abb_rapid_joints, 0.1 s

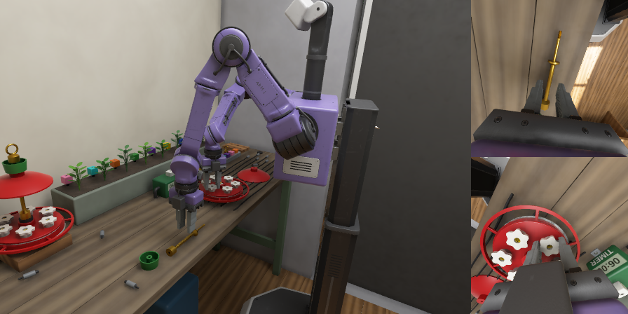R joints 107 6 63 103 -57 -74 -18, 381 48 871, 0 0 -100, 78 62 0, 36. L joints 148 10 -14 132 1 -17 69, 355 331 860, 0 0 -100, -98 20 0, 28. Torso joints 742. Base. Camera -5 1071 1381, 26 -91 -33, -95 -30 5
T_ROB_R: MoveAbsJ [106.8,6.3,62.9,103.4,-57.5,-73.6,-17.8], vmax, fine, tool0;
T_ROB_R: g_MoveTo 36.0;
T_ROB_L: MoveAbsJ [148.5,9.8,-13.9,132.3,1.1,-17.0,69.2], vmax, fine, tool0;
T_ROB_L: g_MoveTo 27.7;
Set_torso [742.2];
Set_base [0.0,0.0,0.0];

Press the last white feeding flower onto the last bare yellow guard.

T_ROB_R: MoveAbsJ [104.4,5.8,62.4,102.2,-59.6,-73.1,-18.1], vmax, fine, tool0;
T_ROB_R: g_MoveTo 26.2;
T_ROB_L: MoveAbsJ [148.3,9.9,-13.9,131.9,1.1,-17.4,69.2], vmax, fine, tool0;
Set_torso [741.2];
